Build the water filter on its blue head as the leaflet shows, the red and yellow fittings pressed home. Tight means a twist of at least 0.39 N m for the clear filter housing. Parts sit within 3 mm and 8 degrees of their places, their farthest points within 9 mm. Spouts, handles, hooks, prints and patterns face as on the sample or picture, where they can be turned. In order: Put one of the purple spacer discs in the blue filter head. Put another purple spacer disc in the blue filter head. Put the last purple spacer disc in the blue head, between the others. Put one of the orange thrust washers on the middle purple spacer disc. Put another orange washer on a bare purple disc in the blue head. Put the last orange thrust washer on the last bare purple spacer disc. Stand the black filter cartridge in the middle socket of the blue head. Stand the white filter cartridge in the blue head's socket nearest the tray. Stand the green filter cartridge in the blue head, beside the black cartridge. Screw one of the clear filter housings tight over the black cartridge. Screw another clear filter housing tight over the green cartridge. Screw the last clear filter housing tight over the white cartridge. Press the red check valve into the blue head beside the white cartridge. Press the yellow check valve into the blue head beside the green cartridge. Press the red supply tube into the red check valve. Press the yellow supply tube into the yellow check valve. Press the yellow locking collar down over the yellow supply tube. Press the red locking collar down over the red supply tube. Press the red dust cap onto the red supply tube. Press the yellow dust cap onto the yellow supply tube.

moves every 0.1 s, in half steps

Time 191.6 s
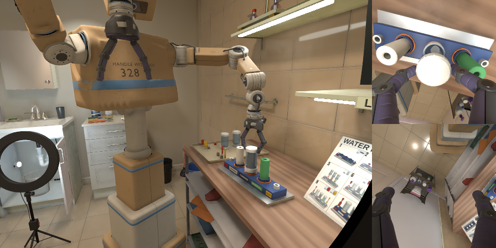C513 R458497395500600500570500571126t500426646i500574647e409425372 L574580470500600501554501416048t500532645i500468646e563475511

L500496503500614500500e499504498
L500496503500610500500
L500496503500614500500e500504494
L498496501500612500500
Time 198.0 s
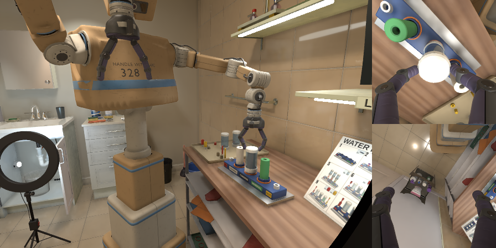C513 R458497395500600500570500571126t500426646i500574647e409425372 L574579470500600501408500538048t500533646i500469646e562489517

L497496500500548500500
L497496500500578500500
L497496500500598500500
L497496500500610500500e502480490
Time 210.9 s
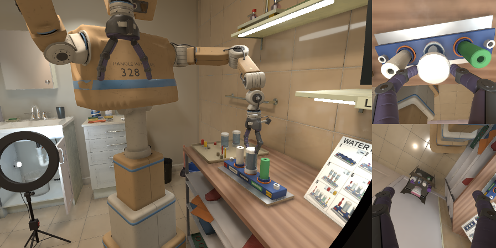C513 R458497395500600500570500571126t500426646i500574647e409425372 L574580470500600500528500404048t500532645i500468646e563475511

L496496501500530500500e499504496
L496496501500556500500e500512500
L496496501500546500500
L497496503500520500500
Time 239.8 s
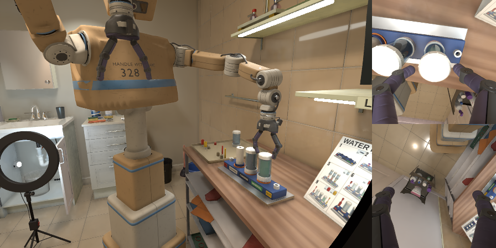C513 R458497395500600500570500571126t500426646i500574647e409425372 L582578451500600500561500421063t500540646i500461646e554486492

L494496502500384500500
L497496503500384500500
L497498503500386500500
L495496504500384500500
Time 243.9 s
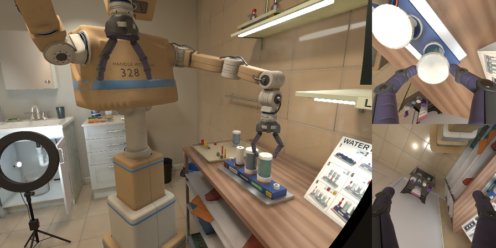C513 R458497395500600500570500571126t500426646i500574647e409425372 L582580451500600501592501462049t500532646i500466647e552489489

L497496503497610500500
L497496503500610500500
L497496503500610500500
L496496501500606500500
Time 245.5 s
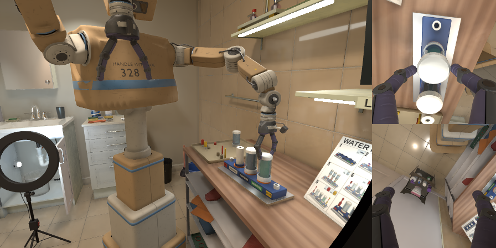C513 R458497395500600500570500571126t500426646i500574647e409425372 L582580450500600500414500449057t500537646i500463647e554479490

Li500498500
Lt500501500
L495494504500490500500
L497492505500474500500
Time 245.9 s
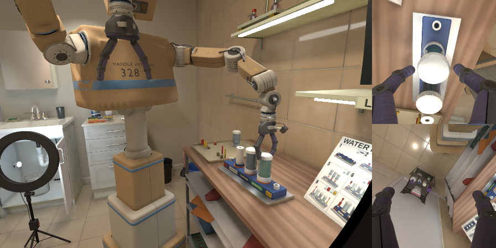C513 R458497395500600500570500571126t500426646i500574647e409425372 L582580450500600500415500447063t500540646i500460647e554479490

L497490505500448500500
L498492504500416500500
L497496503500392500500
L497498503501384502500
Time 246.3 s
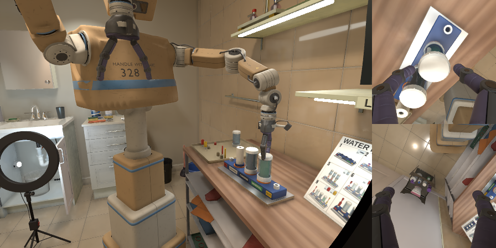C513 R458497395500600500570500571126t500426646i500574647e409425372 L582579451500600500453500411063t500540646i500460647e555481491

L495498504501384502500
L494496502500384500500
L495496504502384499500
L497496503502384499500
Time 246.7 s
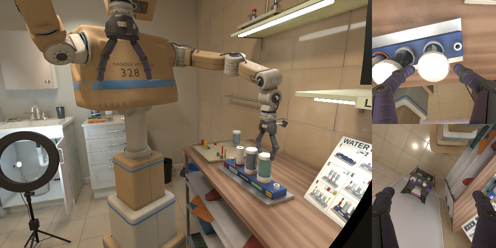C513 R458497395500600500570500571126t500426646i500574647e409425372 L582579451500600500533500406063t500540646i500460647e554485491

L495498504500384500500
L496496501500384500500
L495496504500384500500
L494496502500384500500
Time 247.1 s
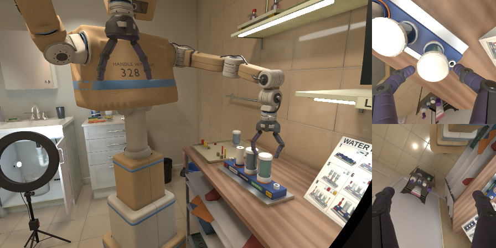C513 R458497395500600500570500571126t500426646i500574647e409425372 L582579450499600500587500450063t500540646i500460647e553488490

L495498504500382500500
L495496504500386500500
L494496505500386500500
L495496504500386500500
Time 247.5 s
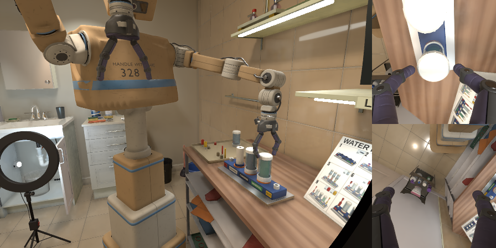C513 R458497395500600500570500571126t500426646i500574647e409425372 L582579450500600500592500540063t500540646i500460647e553490491

L494498502500386500500
L494496502500386500500
L495496504500384500500
L495496504501384502500
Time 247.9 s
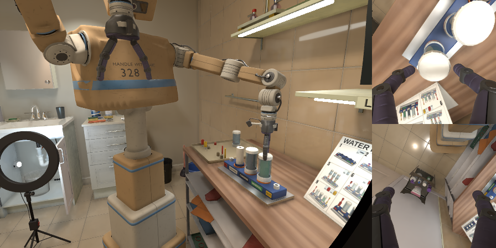C513 R458497395500600500570500571126t500426646i500574647e409425372 L582579450500600500534500594063t500540646i500460647e552492491

L495498504500400500500
L494502502500428500500
L494502505500458500500
L493500504
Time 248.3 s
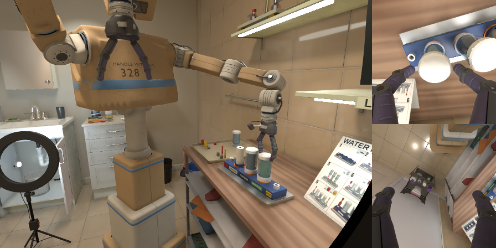C513 R458497395500600500570500571126t500426646i500574647e409425372 L582580450499600500480500598063t500540646i500460647e551493489

hold
hold
hold
Lt500495500i500505500
hold
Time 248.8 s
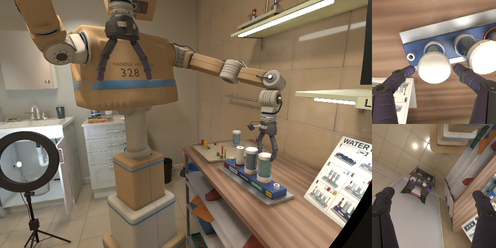C513 R458497395500600500570500571126t500426646i500574647e409425372 L582580450499600500479500598062t500540646i500461647e551493490

Lt500495500i500505500
Lt500495500i500505500
Lt500500501i500505500
Lt500501500i500505500
Lt500495499i500507498
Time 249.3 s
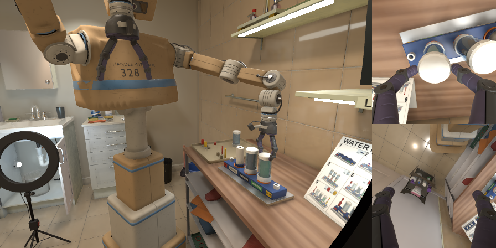C513 R458497395500600500570500571126t500426646i500574647e409425372 L582580450499600500479500598052t500536646i500467647e551493489

Lt500489498i500514497
Lt500484497i500520495
hold
L495496504500516500500t500485497i500521495
L495496504500544500500
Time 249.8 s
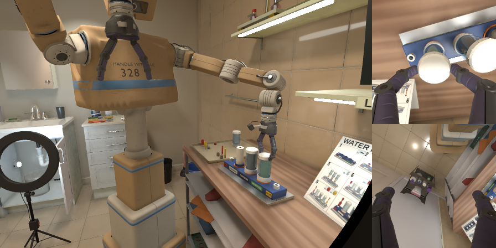C513 R458497395500600500570500571126t500426646i500574647e409425372 L582580450499600500486500599049t500534646i500468647e551493489

L494496502499572498500
L494496502499592498500
L495496504500602500500
L495496504500608500500
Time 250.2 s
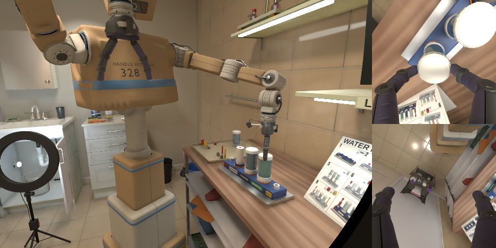C513 R458497395500600500570500571126t500426646i500574647e409425372 L582580450499600500549500587049t500534646i500468647e551492489

L495496504499608498500
L495496504499608498500
L495496504500606500500
L495496504500606500500
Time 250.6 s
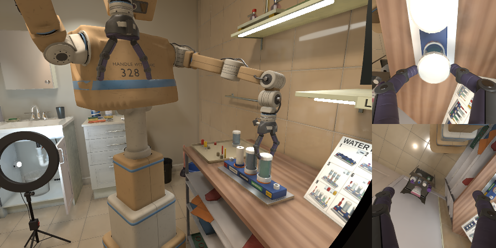C513 R458497395500600500570500571126t500426646i500574647e409425372 L582580450500600500596500529049t500533646i500467647e552491490

L495496504500608500500
L495496504500608500500e502482496
L495496504500608500500
L494496505500608500500
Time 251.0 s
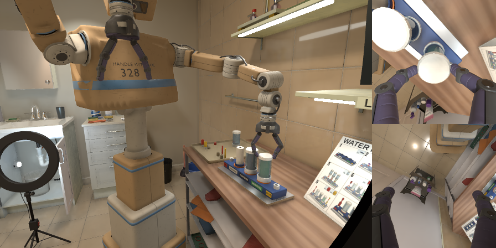C513 R458497395500600500570500571126t500426646i500574647e409425372 L582580450500600500589500455049t500533646i500467647e553488490

L495496504500606500500
L495496504500606500500
L495496504498598501500
L495496504498586501500
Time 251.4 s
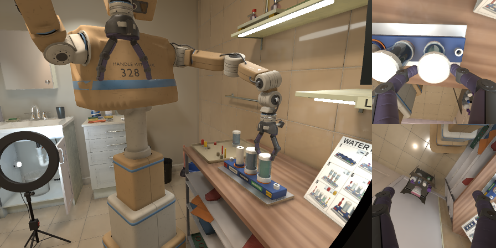C513 R458497395500600500570500571126t500426646i500574647e409425372 L582580451499600500537500407049t500534646i500467647e554485490

L495496504500562500500
L495496504500530500500
hold
hold
Lt500482495i500526492
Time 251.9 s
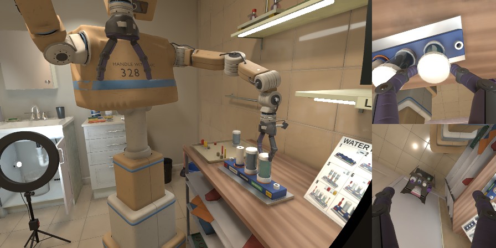C513 R458497395500600500570500571126t500426646i500574647e409425372 L581580451499600500518500402049t500534646i500467647e554484490

L495496504500508500500t500472490i500540483
L495496504499546498500t500466486i500548477
L495496504499580498500t500465486
L495496504500564500500
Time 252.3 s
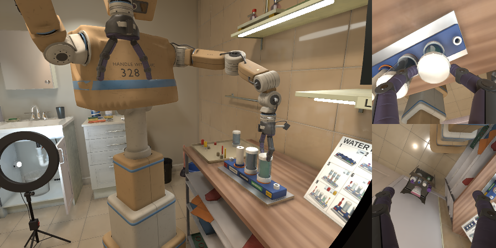C513 R458497395500600500570500571126t500426646i500574647e409425372 L582580451500600500490500400048t500533646i500468646e554483491

Li500548477
L495496504500508500500
hold
hold
L495496504500504500500
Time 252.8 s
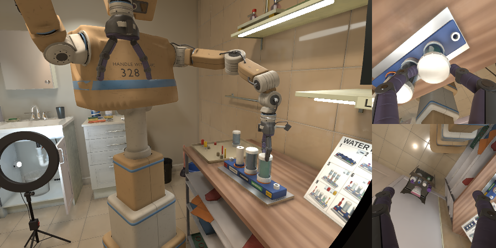C513 R458497395500600500570500571126t500426646i500574647e409425372 L582580451499600500481500402048t500532646i500468646e554483490

L495496504500502500500t500474491i500538485
Lt500491498i500514497
Lt500501500i500499500
Lt500503500i500497500
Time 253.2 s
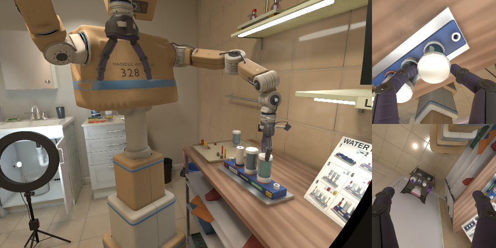C513 R458497395500600500570500571126t500426646i500574647e409425372 L582580451499600500482500402049t500533646i500468647e554483490

Lt500504500i500495500
Lt500505500i500494500
L497496503t500505500
Lt500502500i500497500
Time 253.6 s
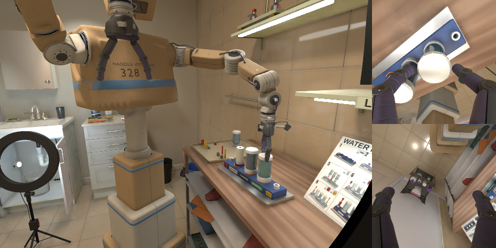C513 R458497395500600500570500571126t500426646i500574647e409425372 L581580451499600500480500402061t500539646i500462647e554483490

L497496503500496500500t500501500
L497492503500484500500
L495490504500468500500
L497492503499450498500
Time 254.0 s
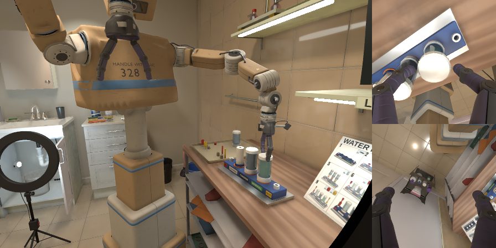C513 R458497395500600500570500571126t500426646i500574647e409425372 L581580451499600500487500401063t500540646i500461647e554482491

L495494504500434500500
L497494503500416500500
L497492503502404499500
L495492504502398499500
